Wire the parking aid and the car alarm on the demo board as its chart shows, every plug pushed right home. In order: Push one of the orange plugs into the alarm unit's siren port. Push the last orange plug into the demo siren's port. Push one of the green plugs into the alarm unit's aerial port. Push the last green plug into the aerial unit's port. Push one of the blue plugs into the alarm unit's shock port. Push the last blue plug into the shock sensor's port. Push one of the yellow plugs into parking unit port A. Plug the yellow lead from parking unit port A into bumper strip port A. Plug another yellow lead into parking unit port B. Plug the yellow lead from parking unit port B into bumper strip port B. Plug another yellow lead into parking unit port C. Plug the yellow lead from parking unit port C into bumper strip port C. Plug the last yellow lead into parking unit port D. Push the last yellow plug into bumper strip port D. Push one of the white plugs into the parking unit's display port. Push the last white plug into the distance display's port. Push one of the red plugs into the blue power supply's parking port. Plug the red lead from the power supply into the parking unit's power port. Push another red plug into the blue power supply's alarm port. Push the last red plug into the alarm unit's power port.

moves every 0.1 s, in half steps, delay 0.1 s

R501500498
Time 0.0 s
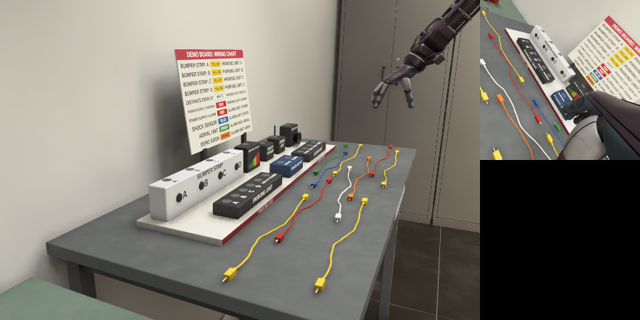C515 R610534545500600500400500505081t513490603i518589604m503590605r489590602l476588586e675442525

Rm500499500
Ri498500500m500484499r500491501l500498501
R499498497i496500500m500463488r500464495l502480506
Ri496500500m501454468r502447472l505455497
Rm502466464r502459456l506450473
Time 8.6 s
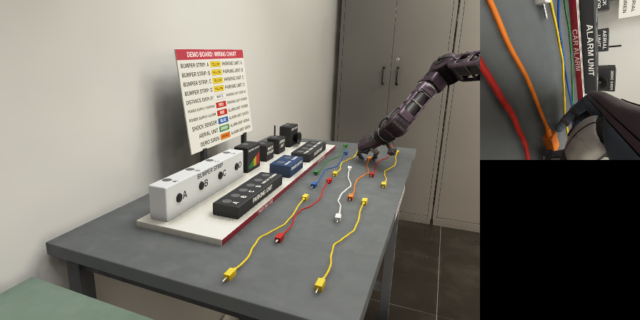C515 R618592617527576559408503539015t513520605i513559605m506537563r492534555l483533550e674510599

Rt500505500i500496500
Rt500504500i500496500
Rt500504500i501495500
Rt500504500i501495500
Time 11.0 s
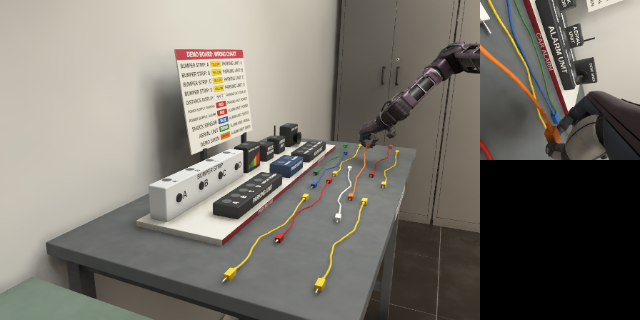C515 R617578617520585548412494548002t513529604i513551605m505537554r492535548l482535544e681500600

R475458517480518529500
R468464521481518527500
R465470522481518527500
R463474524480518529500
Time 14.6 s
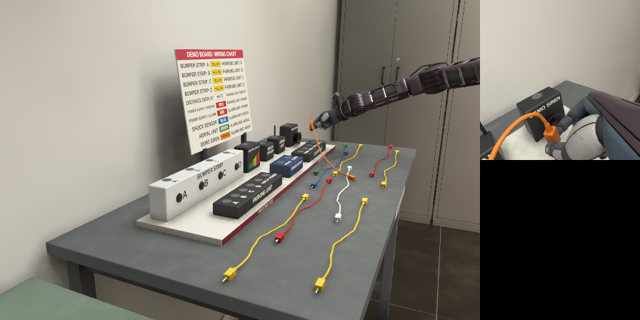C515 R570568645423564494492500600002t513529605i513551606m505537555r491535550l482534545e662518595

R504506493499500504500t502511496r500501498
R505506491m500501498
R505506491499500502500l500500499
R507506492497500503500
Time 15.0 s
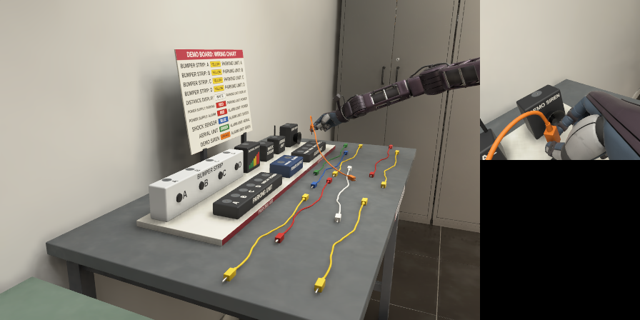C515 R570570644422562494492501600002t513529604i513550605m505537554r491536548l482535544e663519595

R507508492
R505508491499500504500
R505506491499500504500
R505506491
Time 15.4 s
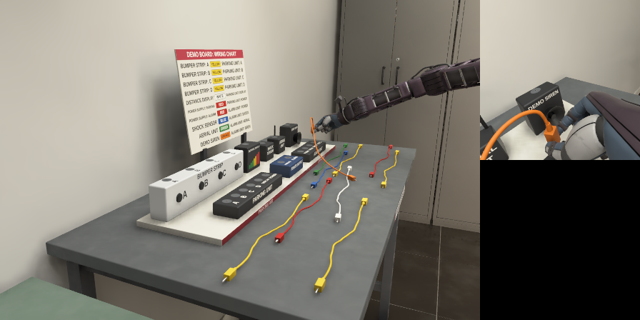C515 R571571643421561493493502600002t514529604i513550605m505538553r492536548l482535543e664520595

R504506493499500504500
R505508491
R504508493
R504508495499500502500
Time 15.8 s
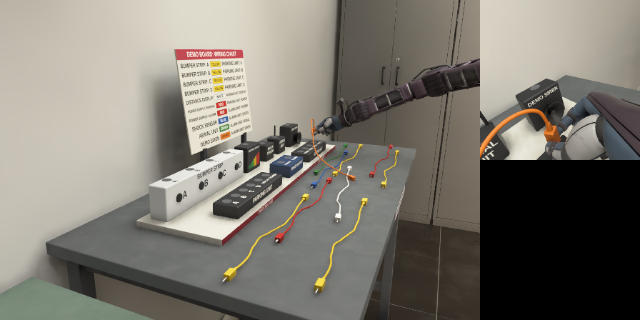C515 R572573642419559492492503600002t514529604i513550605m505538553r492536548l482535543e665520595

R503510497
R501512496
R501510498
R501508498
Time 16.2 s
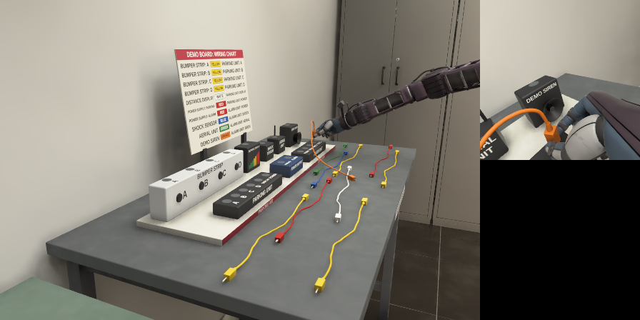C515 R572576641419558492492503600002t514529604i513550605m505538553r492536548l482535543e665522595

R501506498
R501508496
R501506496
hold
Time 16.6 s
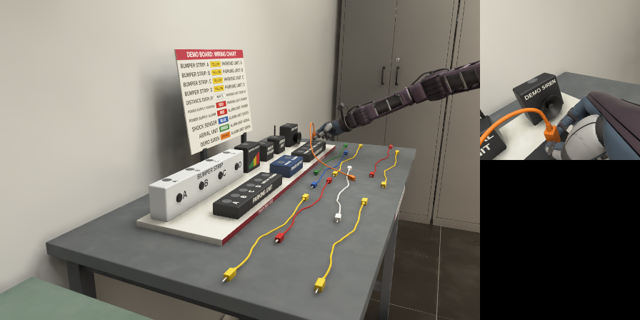C515 R572577641419558492492503600002t514529604i513550605m505538553r492536548l482535543e664524594

R503500499
hold
hold
hold
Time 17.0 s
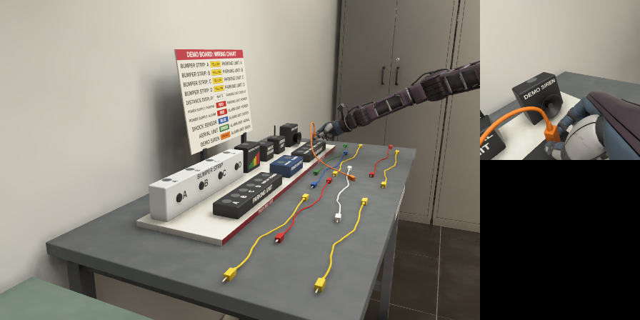C515 R572578641419558492492503600002t514529604i513550605m505538553r492536548l482535543e664524594

R499500497
R497500495t500516494i502485494r500500499
R497502495t501518493i503483493e499512496
R497504495m500500499e499516496
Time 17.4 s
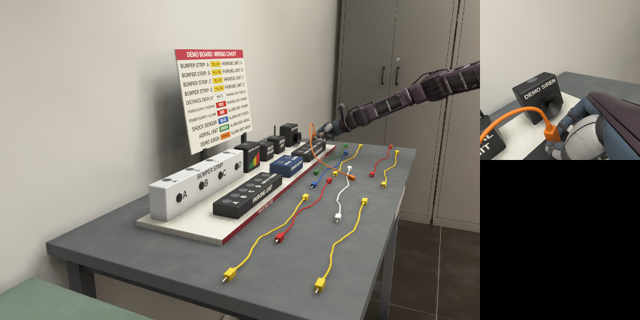C515 R572578641419558492492503600002t514530604i513550605m505538553r492536547l482535543e664524594

R500508494t501520492i503481492e499514496
R500508494t501523490i503477489e499512496
R499508496t502526488i501474486
R498512499t504530485i500471483
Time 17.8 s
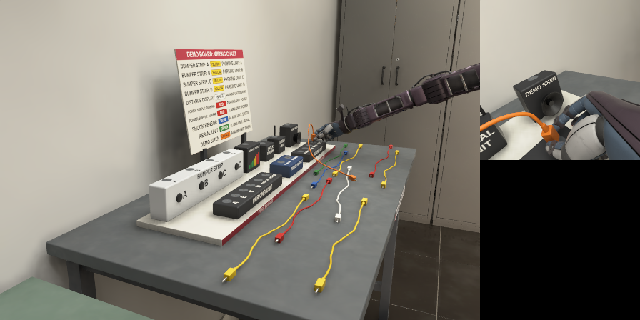C515 R572578640419558492492503600000t513531604i517549605m505538552r492536547l482535543e665526594

R498514499t505531483i504470482
R499514496t506534480i507467479
R499516496t505534479
R499518496
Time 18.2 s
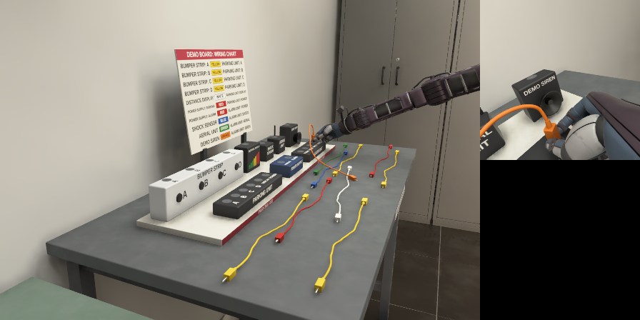C515 R572580641419558492493503600000t515532604i514549605m505538552r492536547l482535543e664528593

R497520495
R497522495
Rt501533480i507466478
hold
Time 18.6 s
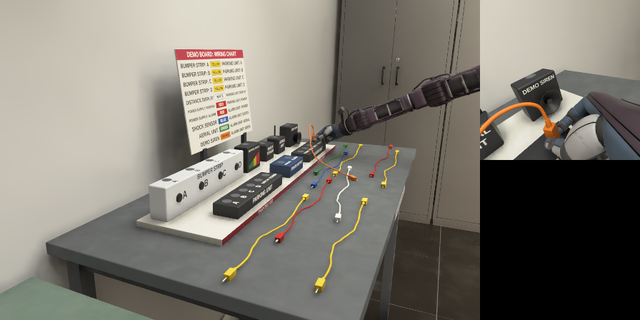C515 R572580641418557493493502600000t516532604i514549605m505538552r492536547l482535543e664529592

hold
hold
R494512494t503535479
R492508491
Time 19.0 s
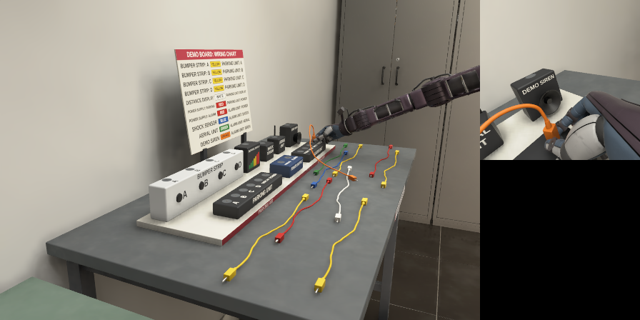C515 R572580641419557493493502600000t516531604i514549605m505538552r492536547l482535543e664529592

hold
hold
R492514491
R492520491
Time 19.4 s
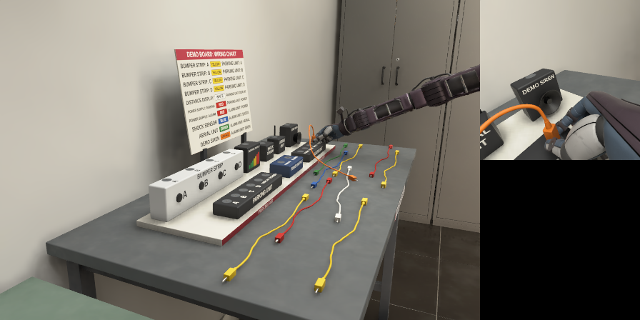C515 R572580641419558493493502600000t515531604i514550605m505538552r492536547l482535543e664529593

hold
hold
R497510495t502532481i506468480
R501500498500500500500t501525488i504474487
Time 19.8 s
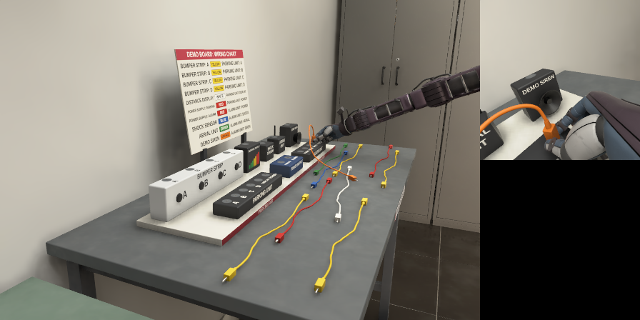C515 R572580641419558493493502600000t515531604i514550605m505538552r492536547l482535543e663529592

R502498501t500520491i503479491
Rt499517493i502483493
Rt499515495i502486495
Rt500513496i502488496
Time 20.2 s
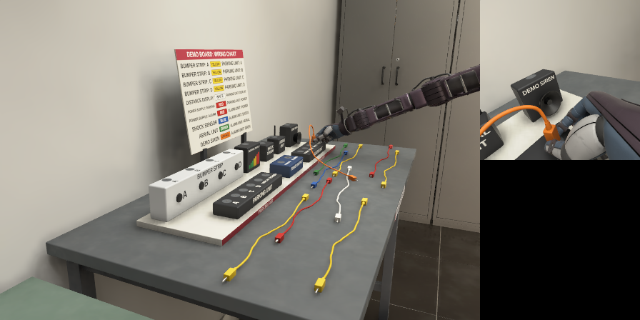C515 R572580641419558493493502600001t514530604i513550605m505538552r492536547l482535543e665529593

Rt500512496i502489496
Rt500511497i502490497
Rt500510497i502491497
Rt500505499i501495499
R500496500t500501500i499500500
R499494502t500498500i499502500
R499494502t500497499i499504499
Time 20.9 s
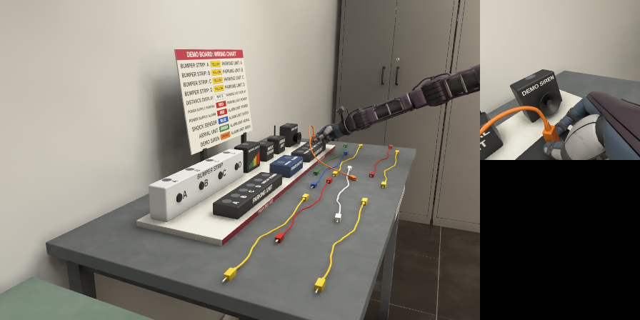C515 R572580642419558493493502600004t514527605i513551606m505538552r492536547l482535543e665528593

R499494502t500498499
R500492500i500502500
hold
R501496498
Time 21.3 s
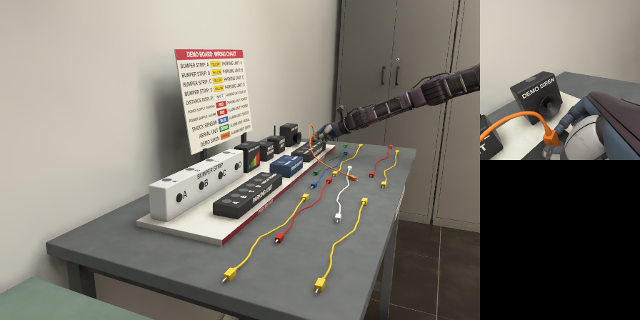C515 R572579642419558493493502600010t514524605i513554605m505538552r492536547l482535543e664528593

hold
Rt501502500
hold
Rt499501500i500496500m500499510r500498509l501498507
hold
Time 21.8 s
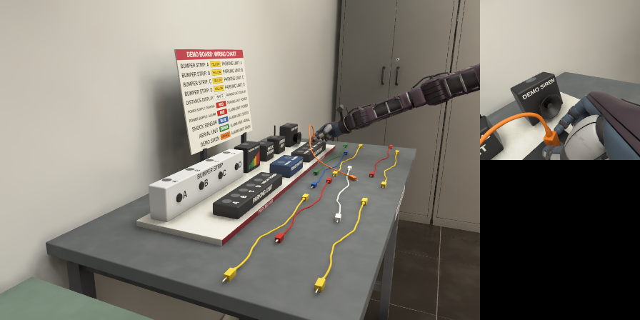C515 R572579642419558493493502600009t514524605i513554605m505538553r492536547l482535543e664527593

Ri500495500
Ri500495500
Ri500495500
Ri501495500
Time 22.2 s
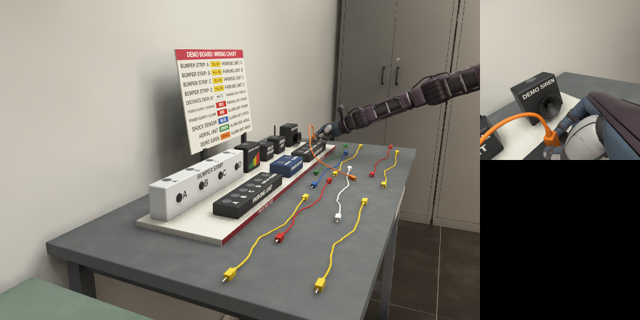C515 R572579642419558493493502600006t513524605i513548606m505537562r492534556l482533550e664527593

Rt499503500
Rt500508498i501495498m500500499r500500499
Rt501513497i502491496m500500497r500500497l500500498
Rt501515496i502489495
Rm500500497l501500498
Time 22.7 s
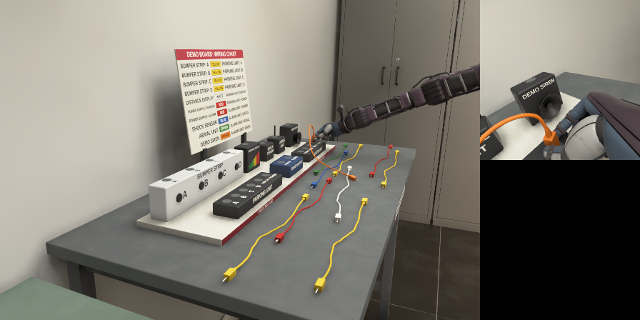C515 R572579642419558493493502600004t513525605i514546606m505537561r492534555l482533549e664528593

Rt501513496m500500497r500500498l501500498
Rr500500498
Rm500500497r500500498l500500498
hold
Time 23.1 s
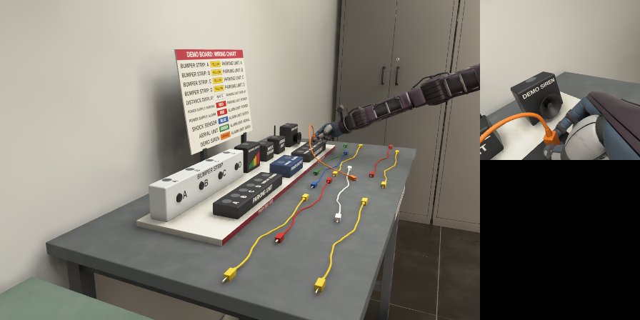C515 R572579642419558493493502600003t513525605i514546605m505537557r492534551l483533546e664528593

Rm500500498r500500498l500500498
Rt502521492i503481491m500501498r500500498l500501499
Rt504531485i506472483r500501498l500501499
R501500496t504533484i506470481l500501499
R501502496t504533484i507469481m500500499r500501499
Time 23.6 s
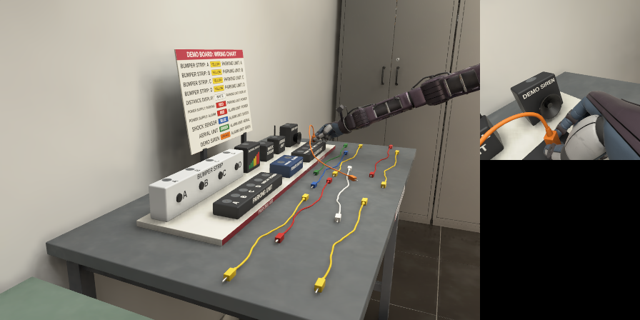C515 R572579642419558493493502600003t513526604i514546605m505538554r492534549l482534544e664528593

R500504494r500501499l500501499
R500508494
R500510494r499501499
R499512496
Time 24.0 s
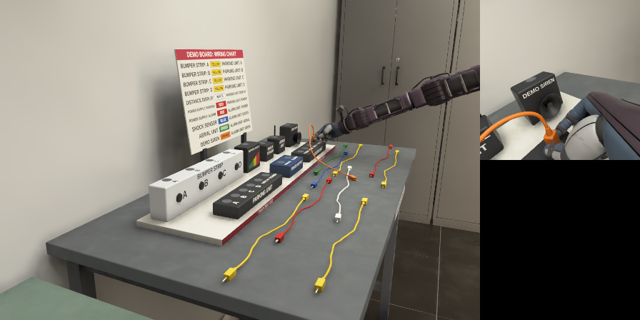C515 R572579642418557493493502600002t514527604i514546605m505538553r492535548l482535543e664528593

R497514495
R497514495
R497516495
hold
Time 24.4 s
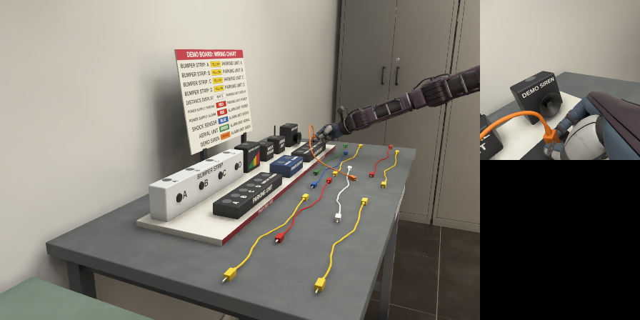C515 R572579642418557493493502600002t514527604i514546605m505538553r491536548l482535543e664529592

hold
R499504497500500500500t502525489i505476487
R501496498t500509498i501491497
R501496498t500499500i500501500
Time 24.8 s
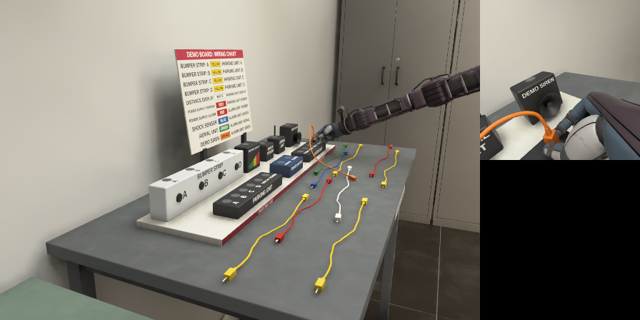C515 R572579642418557493493502600003t514527604i514546605m505538553r491536548l482535543e664529592

Rt501497500i500503500
Rt501496500i500505500
R504494499t500491499i499513499m500498503r500500501l500500501
R517482499t499494500i499511500m500499503r500498505l500498505
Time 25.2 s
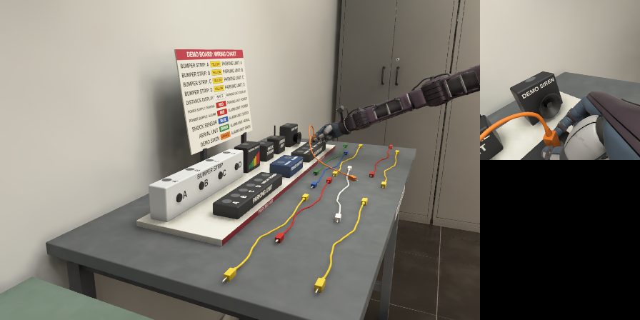C515 R572579642418557493493502600009t514522605i514550605m505538553r491536548l482535543e664529593

R532464500t498499500i499507500m500499506e540470519
R543438497500494500500t499502500m500500505r500500502l500500502e554442528
R541420490503486499500m500500505r500500502l501500501e545408529
R525434468502482494500m500500502l501500501
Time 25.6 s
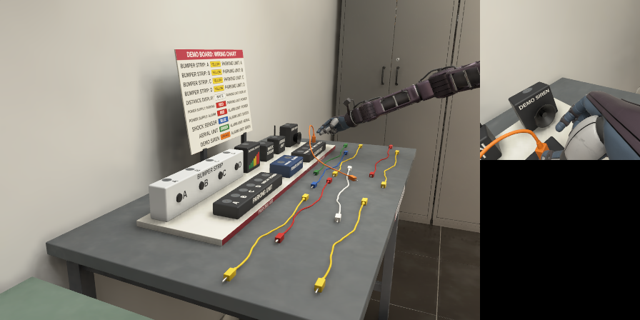C515 R579570643418557492491501600016t513519604i513559605m506536560r491534552l481534547e672522597

R510462449499480489500m500500502
R506480443500480487500r500500502l500500501
R509484442500480487500l500500501
R510486425500476487500l500500501e515462501
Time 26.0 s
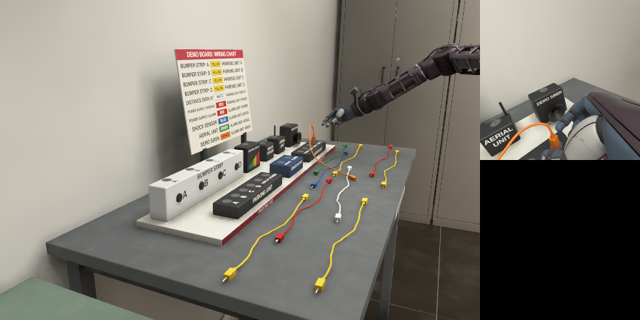C515 R581563633424562481478502597016t513519604i513559605m506536562r491534554l482533549e674503599

R511492401502468488500e521470501
R509496387504464493500e523482501
R506500384506462496500e518496502
R504500384505462497500e520506502
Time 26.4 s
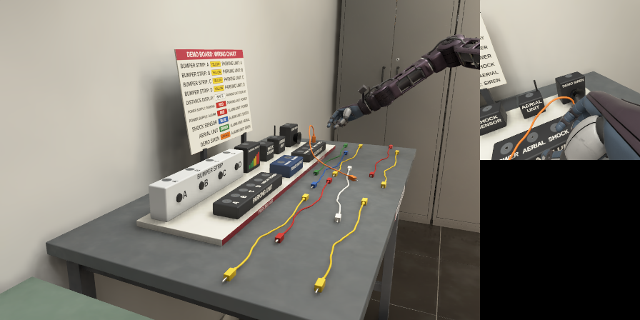C515 R583561613434568468457502590016t513519604i513559605m506536562r491534555l482533549e678496599

R504500386504462499500
R504500386505462504500
R504502384504462506500
R504500384502462507500
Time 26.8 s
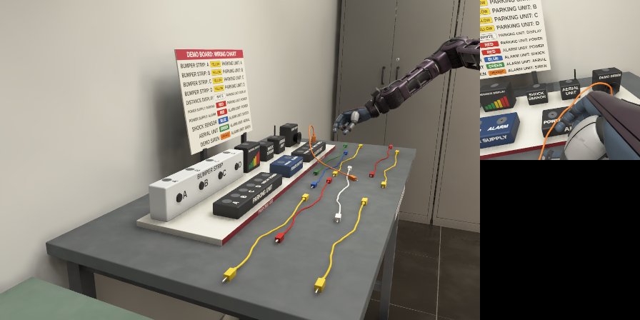C515 R585562592443569456438499578016t513519604i513559605m506536562r491534555l482533549e681497600

R504500386500462506500
R504500386501462503500
R504500386504464499500
R504498384505464497500
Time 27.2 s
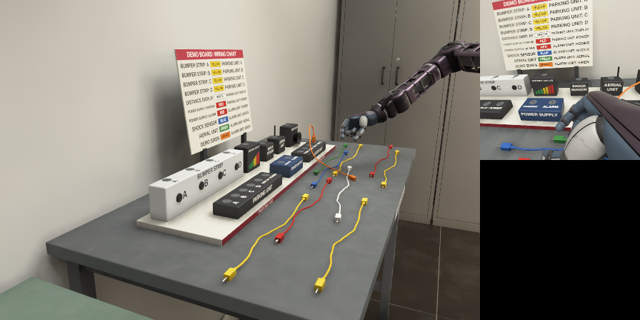C515 R586562565456568442418495557016t513519604i513559605m506536562r491534555l482533549e679500600

R502498383506464496500
R502498385506464496500
R504500384506464496500
R504498384506462496500
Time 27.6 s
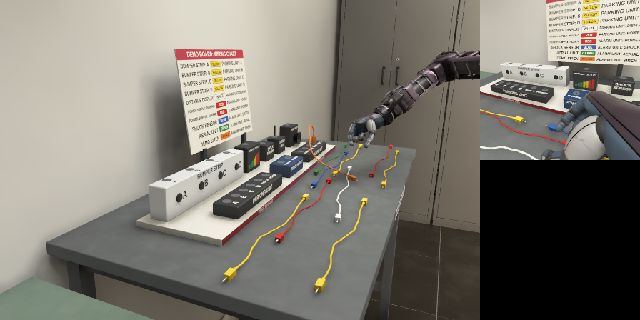C515 R588562541473572436406495534016t513519604i513559605m506536562r491534555l482533549e673508599

R504500386506464496500
R504500384505464497500
R505500382505464497500
R505500382506462496500
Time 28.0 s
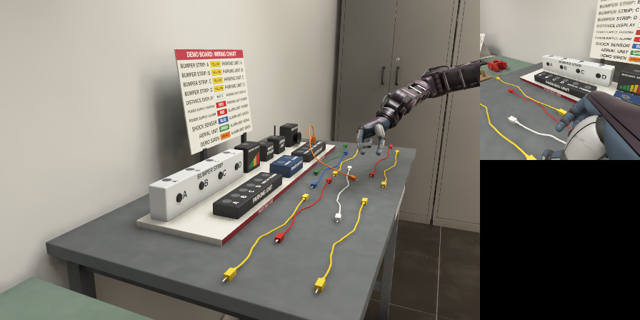C515 R589562517492575434400497509016t513519604i513559605m506536562r491534555l482533549e663522595

R504498384508464496500
R504498386506464496500
R505500388506466496500
R505500401505470497500
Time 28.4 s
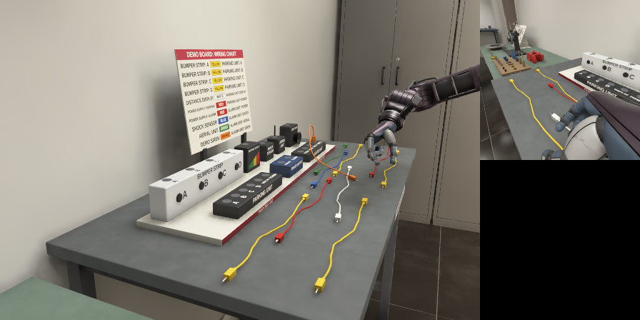C515 R590562494512577438402501483016t513519604i513559605m506536562r491534555l482533549e647532583

R504498417504476499500
R503498453503486499500
hold
R503500499
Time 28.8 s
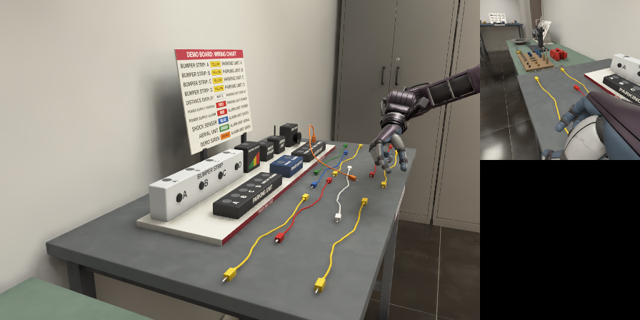C515 R591562480522579442405503468016t513519604i513559605m506536562r491534555l482533549e636536572

hold
hold
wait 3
R501502498
hold
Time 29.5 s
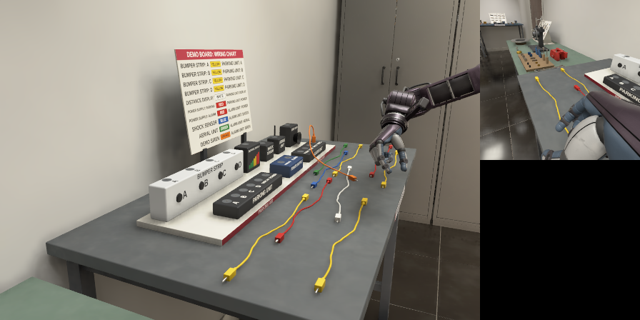C515 R591562480521579442405503469016t513519604i513559605m506536562r491534555l482533549e636536572

hold
hold
B500498500
B500492500
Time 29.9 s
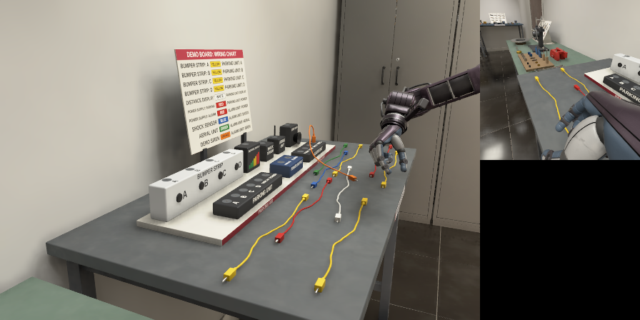C515 R591563480521579442405503469016t513519604i513559605m506536562r491534555l482533549e636536572

B499482500
B499473500
B498464500
B498457500
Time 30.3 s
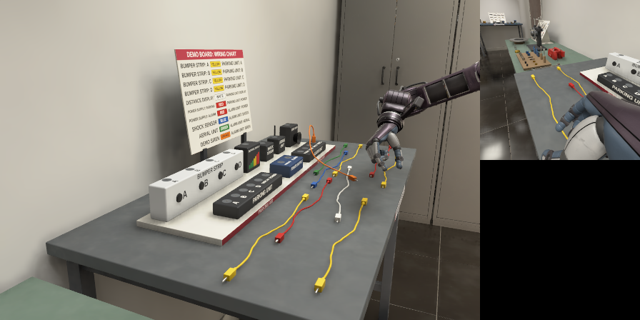C515 R591563486521579442405503469016t513519604i513559605m506536562r491534555l482533549e635536579

B498451501
B498446501
B498442500
B497441500
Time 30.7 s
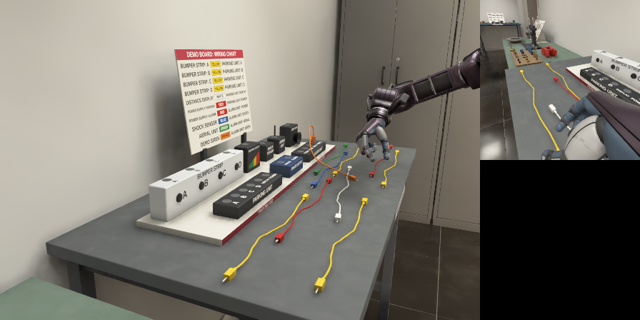C515 R590563511522579442405503468016t513519604i513559605m506536562r491534555l482533549e635536600

B497440501
R503498497 B498440501
B498442500
B497446500
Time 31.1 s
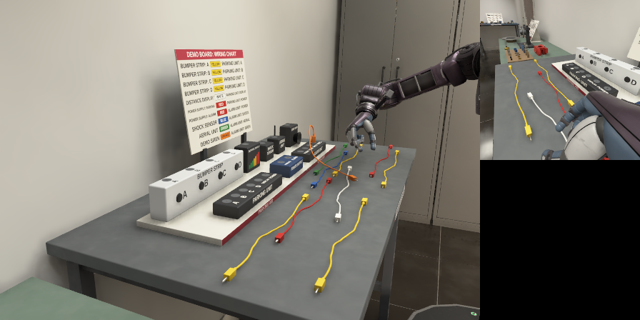C515 R590562537522579442405503468016t513519604i513559605m506536562r491534555l482533549e634536626

B498451500
B498458500
B499466500
B499474501
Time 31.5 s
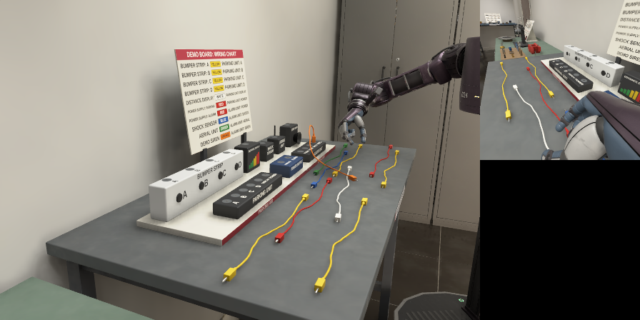C515 R589562558522579442405503468016t513519604i513559605m506536562r491534555l482533549e633536648

B499483501
B500492500
hold
hold
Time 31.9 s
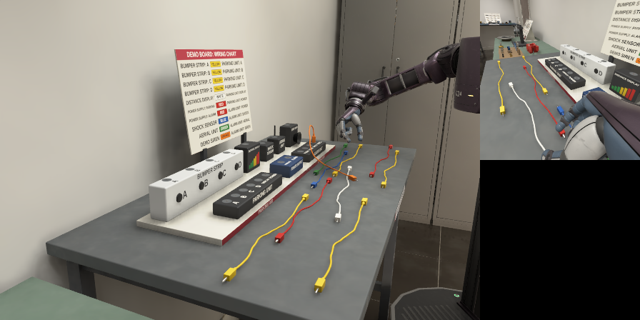C515 R589562564522579442405503468016t513519604i513559605m506536562r491534555l482533549e633536656

hold
hold
R502530501
R501562498
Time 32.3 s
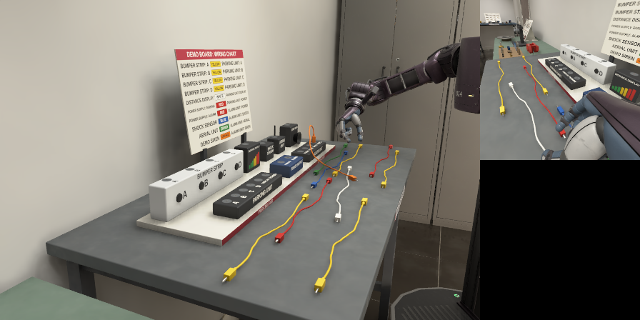C515 R589563564522579442405503468016t513519604i513559605m506536562r491534555l482533549e633536656

R501580498
R500580500499502502500
R502568501
R502550501
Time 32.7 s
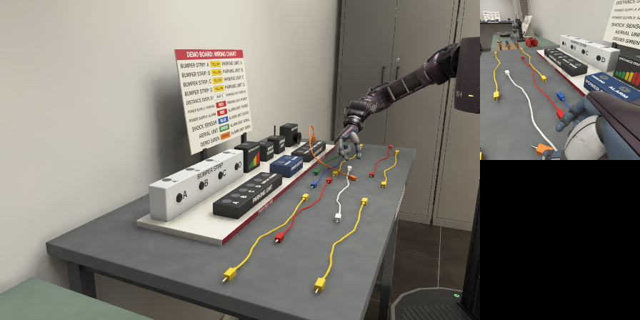C515 R589579564521579442405503469016t513519604i513559605m506536562r491534555l482533549e636542655

R503528499
R501510498
hold
hold
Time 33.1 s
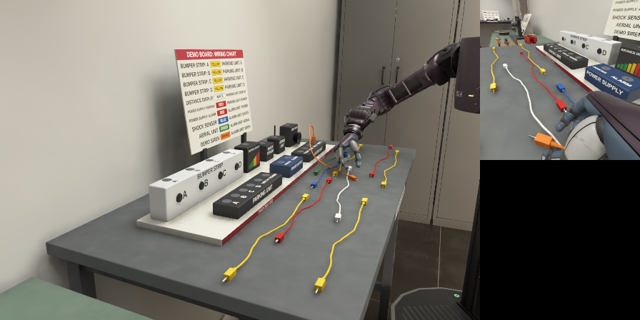C515 R589584564521579442405502469016t513519604i513559605m506536562r491534555l482533549e638545654

hold
R497506484
R495516471
R493528468500498500500
R496532473
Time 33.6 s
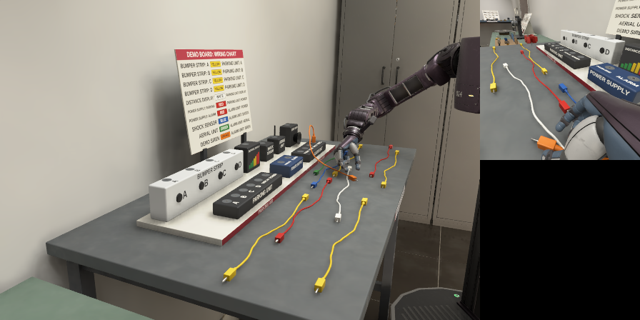C515 R588586561521579442405502469016t513519604i513559605m506536562r491534555l482533549e637547651

R499528485
R500522494502500501500
hold
Rl500500501
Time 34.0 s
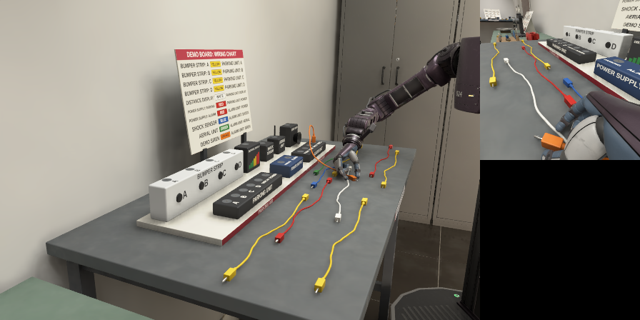C515 R587592558521579442405502468016t513519604i513559605m506536562r491534555l482533549e636550647

hold
hold
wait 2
Rt500505500i500496500
hold
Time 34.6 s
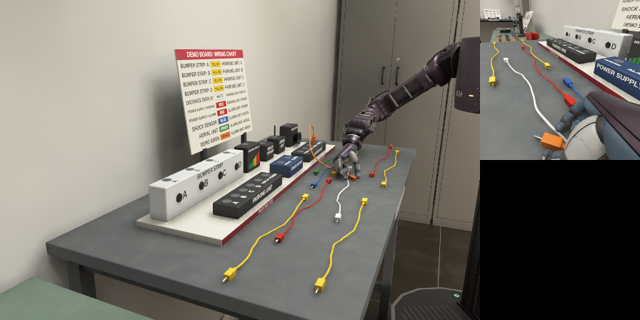C515 R587592558521579442405502468016t513519604i513559605m506536562r491534555l482533550e636550647

Ri500495500
R503502499t500504500i500495500
Ri500495500
Rt499504500i500494500
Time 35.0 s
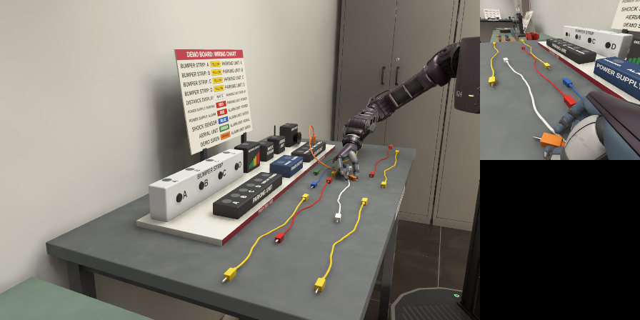C515 R587592558521579442405502468009t513524604i513555606m506536562r491534555l482533550e636550647

Rt499504500i500493500
Rt499500500i500493500
R503504499501500498500i501492499
Rt500505499i501493498
